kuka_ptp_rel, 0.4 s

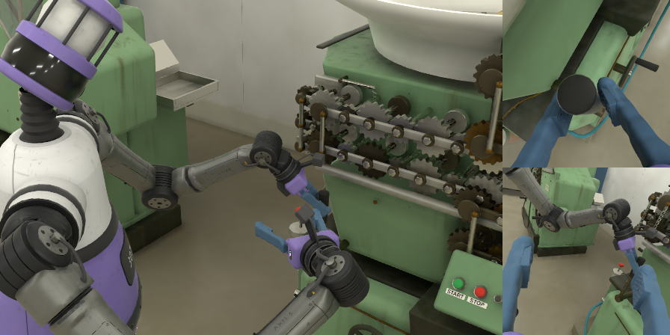R joints 42 23 -23 91 -60 83 -59, 477 -73 1021, -26 96 -7, 97 26 0, 100. L joints 32 26 -21 101 -156 81 20, 620 269 852, 66 -5 -75, -8 -100 0, 25. Torso joints 167. Camera 290 -1140 1688, 10 89 -45, 99 -12 -1

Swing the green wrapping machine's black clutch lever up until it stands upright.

R: PTP_REL {A1 0.02, A2 -0.01, A3 -0.01, A4 -0.05, A5 0.00, A6 0.01, A7 -0.01}
L: GRIP(64.9)
